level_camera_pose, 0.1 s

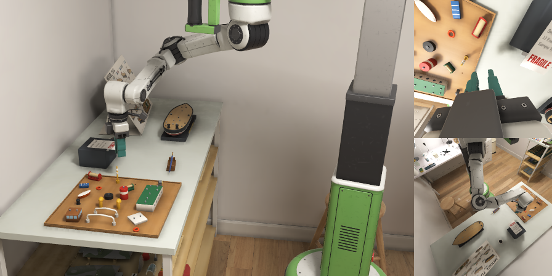R -299 746 1635, 0 100 0, -38 0 93, 24. Base. Camera 1692, 1 39 92, 100 -2 0
R425687659500600500462500593024 B500500500

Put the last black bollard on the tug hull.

R419686646500600500462500593024
